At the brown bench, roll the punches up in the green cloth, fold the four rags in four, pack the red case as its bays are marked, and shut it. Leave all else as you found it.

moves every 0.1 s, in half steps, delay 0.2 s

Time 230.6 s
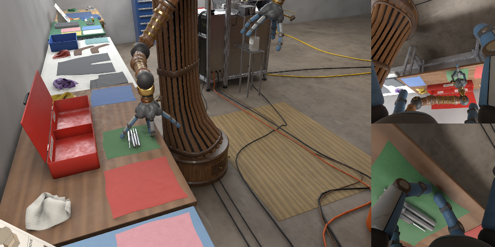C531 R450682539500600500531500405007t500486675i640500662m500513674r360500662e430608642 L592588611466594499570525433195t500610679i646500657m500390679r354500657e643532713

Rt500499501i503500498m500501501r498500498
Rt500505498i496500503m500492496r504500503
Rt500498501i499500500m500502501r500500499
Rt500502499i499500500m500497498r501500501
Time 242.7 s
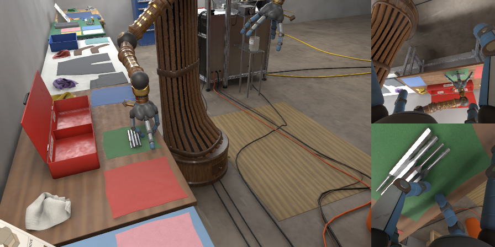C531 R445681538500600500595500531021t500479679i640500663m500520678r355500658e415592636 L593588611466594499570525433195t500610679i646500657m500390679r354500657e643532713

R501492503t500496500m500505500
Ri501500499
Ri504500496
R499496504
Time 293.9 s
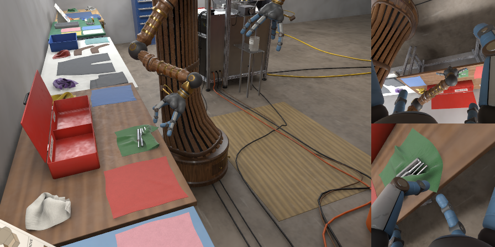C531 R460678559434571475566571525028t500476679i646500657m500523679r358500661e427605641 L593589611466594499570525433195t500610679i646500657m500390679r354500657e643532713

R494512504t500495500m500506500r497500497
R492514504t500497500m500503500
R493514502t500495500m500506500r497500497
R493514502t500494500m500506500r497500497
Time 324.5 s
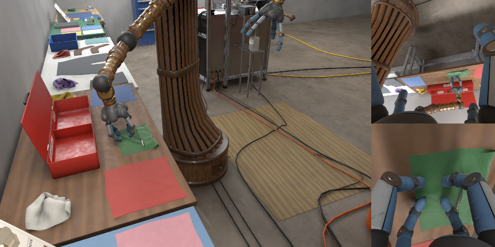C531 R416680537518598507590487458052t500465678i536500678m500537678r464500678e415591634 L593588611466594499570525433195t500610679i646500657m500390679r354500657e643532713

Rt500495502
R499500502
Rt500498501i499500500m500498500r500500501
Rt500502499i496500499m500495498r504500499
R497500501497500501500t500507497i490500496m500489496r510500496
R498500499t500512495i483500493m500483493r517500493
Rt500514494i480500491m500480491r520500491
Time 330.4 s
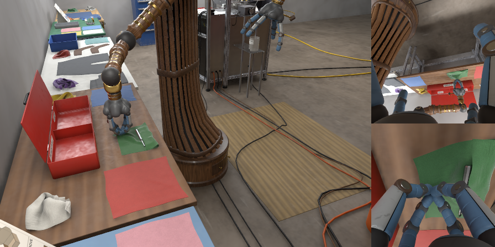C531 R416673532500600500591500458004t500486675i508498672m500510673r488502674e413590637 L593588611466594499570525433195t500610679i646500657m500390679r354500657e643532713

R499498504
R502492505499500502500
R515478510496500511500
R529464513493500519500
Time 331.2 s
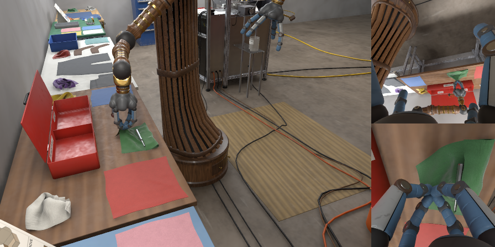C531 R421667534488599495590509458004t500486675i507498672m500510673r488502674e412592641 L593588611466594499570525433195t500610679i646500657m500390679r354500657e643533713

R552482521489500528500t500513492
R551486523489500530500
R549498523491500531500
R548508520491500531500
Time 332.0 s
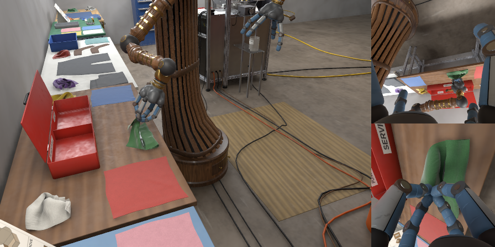C531 R441662542448583480580539454004t500486675i507498672m500510673r488502674e418597641 L593588611466594499570525433195t500610679i646500657m500390679r354500657e643533713

hold
hold
hold
hold
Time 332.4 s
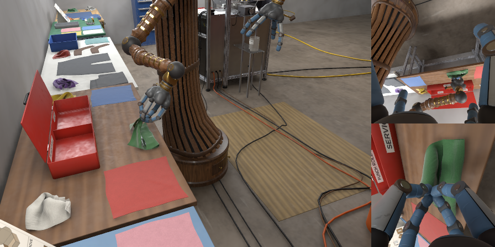C531 R444663543442579478577544453004t500486675i507498672m500510673r488502674e419598639 L592588611466594499570525433195t500610679i646500657m500390679r354500657e643532713

R479492494505500487500
R457484488510500474500
R447480487511500470500
R450484486511500470500
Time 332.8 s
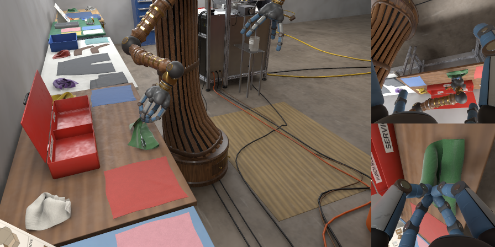C531 R443663542445581480578541454004t500486675i507498672m500510673r488502674e419598640 L593589611466594499570525433195t500610679i646500657m500390679r354500657e643533713

R447498482509500469500
R443512481510500467500
R441518482512500468500
R442518483509500469500
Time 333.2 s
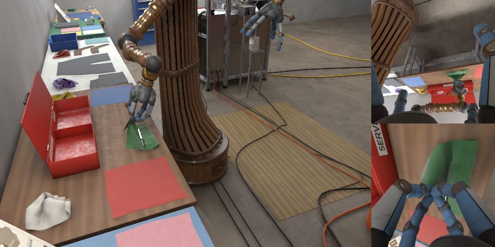C531 R432661538465593487586527456004t500486675i507498672m500510673r488502674e414594643 L592588611466594499570525433195t500610679i646500657m500390679r354500657e643533713

R450522486507500475500
R459528491507500477500
R465530491506500479500
R464530493505500481500
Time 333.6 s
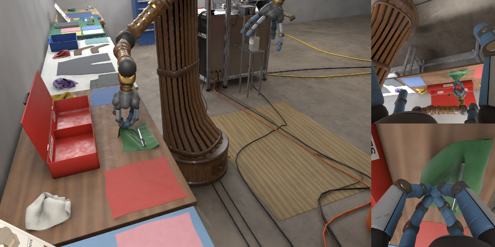C531 R421667534486599495590511458004t500486675i507498672m500510673r488502674e412591640 L592588611466594499570525433195t500610679i646500657m500390679r354500657e643533713

R472528496505500487500
R479526499504500491500
R485524501502500494500
R485522501500500496500
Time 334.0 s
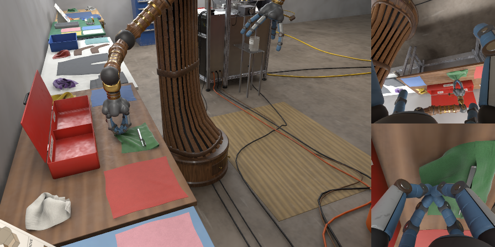C531 R414674532501600501591500458004t500486675i507498672m500510673r488502674e413589636 L593588611466594499570525433195t500610679i646500657m500390679r354500657e643533713

R489512500499500497500
hold
hold
hold
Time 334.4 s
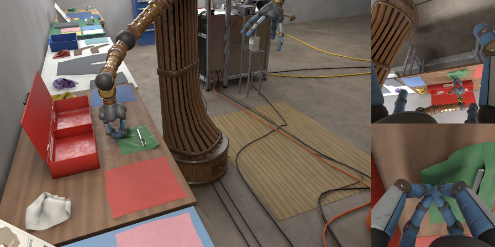C531 R411679532505600502591496458004t500486675i507498672m500510673r488502674e414589633 L593588611466594499570525433195t500610679i646500657m500390679r354500657e643533713

R499498504500500500500
hold
R499496502
hold
Rt500512493i487502492m500484490r518498489
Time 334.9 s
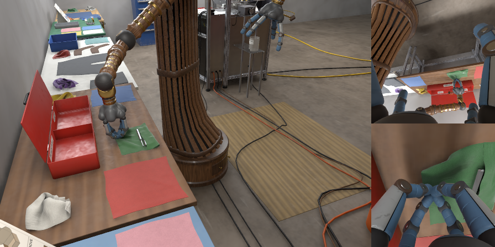C531 R411679532505600502591496458004t500486675i507498672m500510673r489502674e414589633 L593588611466594499570525433195t500610679i646500657m500390679r354500657e643533713

Rt500510494i490502494m500487492r515498491
Rt500509495i491502495m500488493r513498492
R499496504t500505497i496502498m500493496r508498495
Rt500498501i507502503m500504502r497498501
Rt500491503i515502506m500513505r489498504
Rt500491503i516502506r487499505
Rt500493502i511501504m499509503r490500503
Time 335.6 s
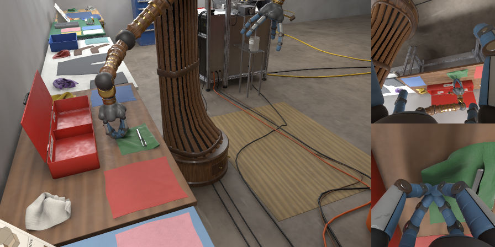C531 R411679532505600502591496458007t500485676i509498673m501511674r488501675e414589633 L593588611466594499570525433195t500610679i646500657m500390679r354500657e643533713

Ri504500501r496500501
hold
R501496503t500498500i502500500m500503500r498500500
Ri503500500m500503500r497500500
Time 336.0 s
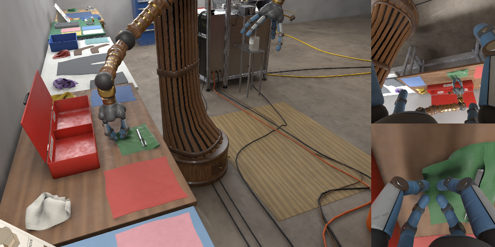C531 R411679532505600502591496458028t500476679i524500679m500523679r476500679e414589633 L592588611466594499570525433195t500610679i646500657m500390679r354500657e643533713

Rt500498500
hold
R499496504t500497500i503500500m500503500r498500500
R500486506m500503500r497500500e504502500
R501474509
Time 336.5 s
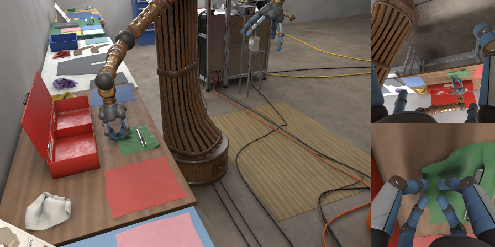C531 R411678532505600502591496458033t500473679i526500679m500526679r473500679e414589633 L593588611466594499570525433195t500610679i646500657m500390679r354500657e643533713

R500470511499500502500t500496500i504500500m500504500r496500500
R500468511t500497500i503500500m500503500
R500468511t500495500i505500500m500505500r495500500
R500472513499500502500t500498500i503500500m500503500r497500500
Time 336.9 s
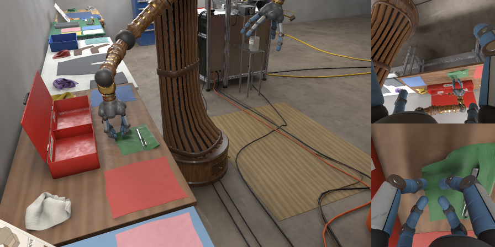C531 R411675532504600502591497458038t500471679i529500679m500529679r471500679e413589636 L593588611466594499570525433195t500610679i646500657m500390679r354500657e643532713

R497482518t500496500i505500500m500505500r495500500
R497490526499500502500t500498500i503500500m500503500r497500500
R495494530499500502500t500496500i504500500m500504500r496500500
R496494533499500502500
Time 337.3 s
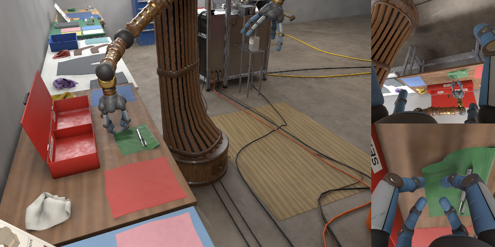C531 R411669535503600501591498458049t500466679i534500678m500534679r466500679e411588639 L593588611466594499570525433195t500610679i646500657m500390679r354500657e643532713

R496496533499500502500t500496500i504500500m500504500r497500500
R498496529499500502500
R497496518499500502500r498500500
hold
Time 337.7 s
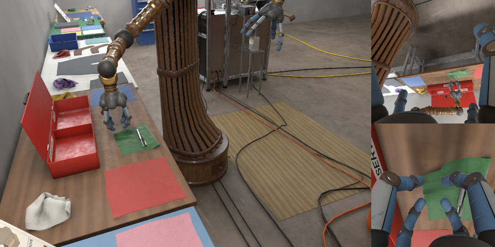C531 R410668542501600500591499458057t500462679i538500678m500538679r462500679e409590646 L592588611466594499570525433195t500610679i646500657m500390679r354500657e643532713

hold
hold
R495508502500488500500t500501500
R490518503500476500500i498500500m500498500r501500500
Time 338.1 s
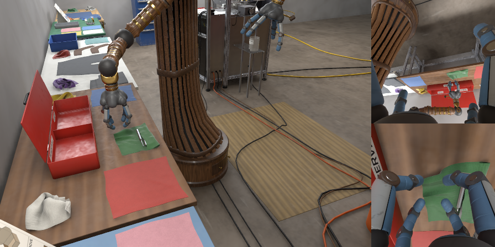C531 R410668543500600500591500458060t500460679i540500678m500540679r460500679e409591648 L593588611466594499570525433195t500610679i646500657m500390679r354500657e643532713

R490522505500472500500t500504499i496500499m500496499r504500499
R490520503500470500500t500502500i499500500m500498500r502500500
R490520503500470500500t500502499i498500499m500498499r502500499
R489520500498474499500t500505498i494500498m500494498r506500498e504500491
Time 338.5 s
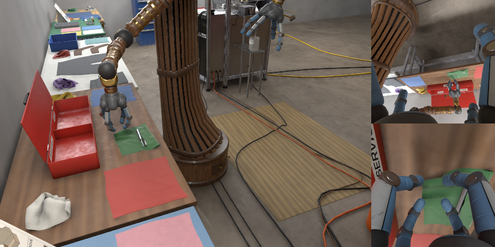C531 R409671543500600500596500472057t500462679i538500678m500538678r461500678e408590648 L593588611466594499570525433195t500610679i646500657m500390679r354500657e643532713

R493520502498484499500t500501500i500500501m500499500r501500500e507506492
R499520504t500502499i497500499m500496499r504500499
R500520504t500498501i502500501m500502501r498500501
R499518504t500499501i500500501m500501501r499500501
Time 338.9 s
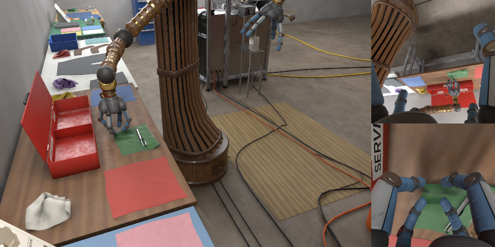C531 R407676543500600500599500490049t500466677i535500677m500534677r466500677e408589647 L592588611466594499570525433195t500610679i646500657m500390679r354500657e643532713

R499516502t500501500i498500500m500499500r501500500
R499512502t500500501i500500501m500501501r499500501
R501506503
Rr499500501
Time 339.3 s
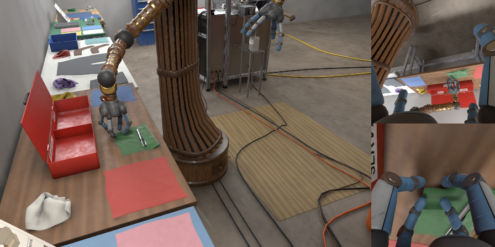C531 R407681543500600500599500490051t500465678i535500678m500535678r465500678e409591646 L593588611466594499570525433195t500610679i646500657m500390679r354500657e643532713

hold
Rt500501500i498500500m500498500r502500500
Rt500504498i494500498m500495498r506500498
Rt500508496i488500495m500489495r512500495
R499500504500500500500t500510496i486500494m500486494r514500494
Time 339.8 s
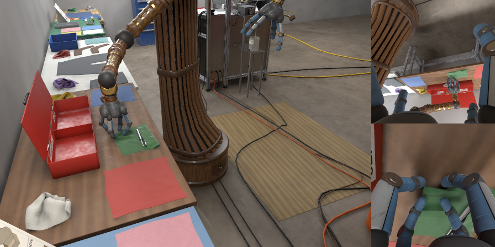C531 R407682543500600500599500490050t500465679i535500679m500535679r465500679e410591646 L593588611466594499570525433195t500610679i646500657m500390679r354500657e643532713

R499498504t500508497i488500495m500488495r512500495
Rt500495503i507500504m500507504r494500504
Rt500495503i505500504m500506504r494500504
Rt500502499i496500499m500497499r503500499
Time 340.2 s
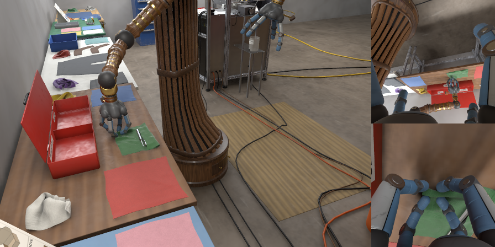C531 R407682543500600500600500490027t500475675i521500673m500522673r479500673e410591646 L592588611466594499570525433195t500610679i646500657m500390679r354500657e643532713

Rt500501502i502500502m500501502r498500502
R499500502t500501500i499500500m500499500r502500500
Rt500505498i492500497m500492497r509500497
Rt500498501i502500501m500502501r498500501
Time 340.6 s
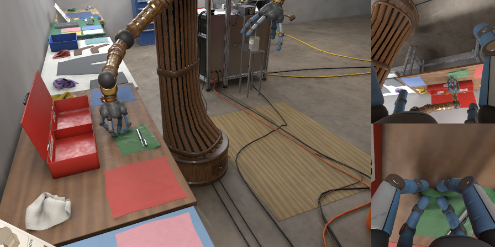C531 R407682543500600500599500490031t500474676i523500676m500524675r476500676e410591646 L593588611466594499570525433195t500610679i646500657m500390679r354500657e643532713

Rt500500501i499500500m500500501r500501500
Rt500503500i497500499m500497499r502500499
Rt500508497i487500494m500487494r512500494
Rt500511495i485500492m500484492r515500492
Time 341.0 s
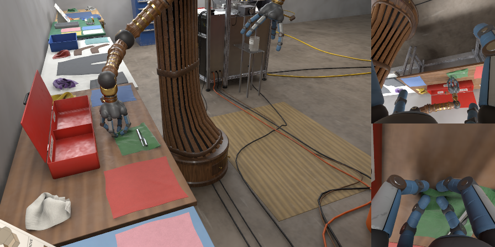C531 R407682543500600500599500490030t500475677i523500677m500524677r477500676e410591646 L593588611466594499570525433195t500610679i646500657m500390679r354500657e643532713

Rt500507497i490500495m501489495r510500496
Rt500502500i497501499m501496499r503500500
Rt500503499i495501499m501494498r504500499
Rt500506497i491501496m501490495r508500496
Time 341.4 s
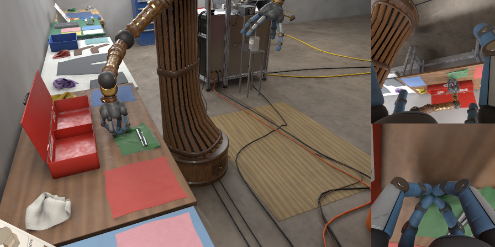C531 R407682543500600500599500490010t500484673i512499671m499514672r489500671e410591646 L593588611466594499570525433195t500610679i646500657m500390679r354500657e643532713

R499500502t500509495i487501493m501486492r512500493
Rt500510495i487502492m501485491r513499492
Ri486502492m501485491r514499492
R499500504t500511494i487503492m502485491
Ri487503492m502484491r515499491
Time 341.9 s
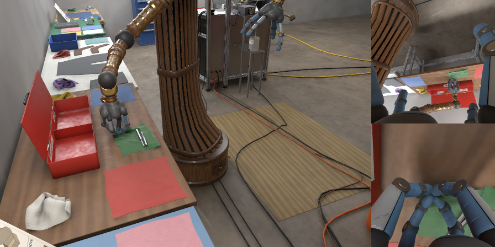C531 R407682543500600500599500490008t500485674i509497671m498512672r489501672e410591646 L593588611466594499570525433195t500610679i646500657m500390679r354500657e643532713

Ri486503491
Rt500511493
Rr516499490
R499502504t500512493m502484490
hold
hold
Rm502483490
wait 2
R500494504
R502486507
R502482507
R504478508i485503490
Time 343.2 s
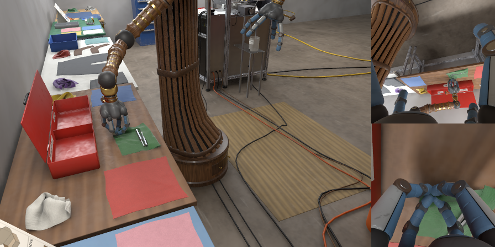C531 R407682543500600500599500490007t500485675i509497672m498512673r489501673e410591646 L593588611466594499570525433195t500610679i646500657m500390679r354500657e643532713

R507472511499502504500
R511468515496504509500
R515468516496504511500
R513472516496504509500
